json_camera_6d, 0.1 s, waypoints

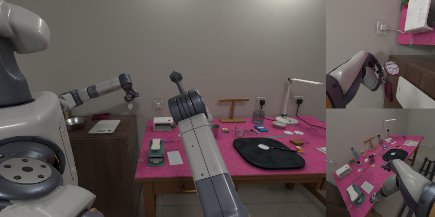R 91 50 562, -28 43 86, 91 -17 38, 96, tips 15 -12 123, 21 106 124, 4 106 125, -13 107 122, -28 104 102. L -248 -50 1118, -47 68 56, -55 28 -79, 0, tips 17 -35 106, 19 -56 107, 7 -43 67, -10 -42 60, -21 -41 55. Base. Camera 533, -3 -95 -32
{"right": {"position": [0.091, 0.050, 0.562], "rotation": [-0.306, -0.888, 0.342, 0.911, -0.168, 0.377], "gripper": 0.096, "thumb": [0.015, -0.012, 0.123], "index": [0.021, 0.106, 0.124], "middle": [0.004, 0.106, 0.125], "ring": [-0.013, 0.107, 0.122], "little": [-0.028, 0.104, 0.102]}, "left": {"position": [-0.248, -0.050, 1.118], "rotation": [0.691, 0.681, -0.240, -0.547, 0.276, -0.790], "gripper": 0.000, "thumb": [0.017, -0.035, 0.106], "index": [0.019, -0.056, 0.107], "middle": [0.007, -0.043, 0.067], "ring": [-0.010, -0.042, 0.060], "little": [-0.021, -0.041, 0.055]}, "base": [0.000, 0.000, 0.000]}

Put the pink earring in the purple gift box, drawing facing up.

{"right": {"position": [0.094, 0.051, 0.562], "rotation": [-0.304, -0.890, 0.341, 0.911, -0.166, 0.377], "gripper": 0.096, "thumb": [0.015, -0.012, 0.123], "index": [0.021, 0.106, 0.124], "middle": [0.004, 0.106, 0.125], "ring": [-0.013, 0.107, 0.122], "little": [-0.028, 0.104, 0.102]}, "left": {"position": [-0.245, -0.049, 1.117], "rotation": [0.689, 0.682, -0.247, -0.552, 0.273, -0.788], "gripper": 0.000, "thumb": [0.017, -0.036, 0.106], "index": [0.019, -0.053, 0.106], "middle": [0.007, -0.043, 0.068], "ring": [-0.010, -0.042, 0.060], "little": [-0.021, -0.041, 0.055]}, "base": [-0.010, 0.005, 0.020]}
